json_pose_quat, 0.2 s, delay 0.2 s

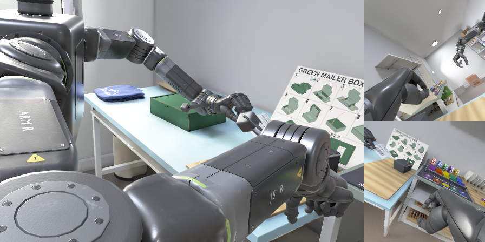R 469 -261 917, 4 28 -96, 93 34 14, 14, tips 15 26 124, 15 67 125, 7 44 74, -10 40 66, -21 39 59. L 529 156 927, 34 -82 -47, -18 43 -88, 0, tips 15 -43 124, 17 -54 125, 7 -45 63, -10 -42 56, -22 -42 51. Base. Camera 161 -694 1253, 19 92 -34, 98 -19 4
{"right": {"position": [0.469, -0.261, 0.917], "rotation": [0.061, -0.562, -0.815, -0.128], "gripper": 0.014, "thumb": [0.015, 0.026, 0.124], "index": [0.015, 0.067, 0.125], "middle": [0.007, 0.044, 0.074], "ring": [-0.010, 0.040, 0.066], "little": [-0.021, 0.039, 0.059]}, "left": {"position": [0.529, 0.156, 0.927], "rotation": [0.102, -0.166, 0.841, -0.505], "gripper": 0.000, "thumb": [0.015, -0.043, 0.124], "index": [0.017, -0.054, 0.125], "middle": [0.007, -0.045, 0.063], "ring": [-0.010, -0.042, 0.056], "little": [-0.022, -0.042, 0.051]}, "base": [0.000, 0.000, 0.000]}

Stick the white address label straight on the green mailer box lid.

{"right": {"middle": [0.006, 0.044, 0.074], "ring": [-0.010, 0.041, 0.066], "little": [-0.021, 0.039, 0.060]}, "left": {"position": [0.502, 0.173, 0.923], "rotation": [0.044, -0.077, 0.855, -0.511], "thumb": [0.016, -0.053, 0.121], "index": [0.018, -0.043, 0.121], "ring": [-0.011, -0.042, 0.056], "little": [-0.021, -0.042, 0.051]}}
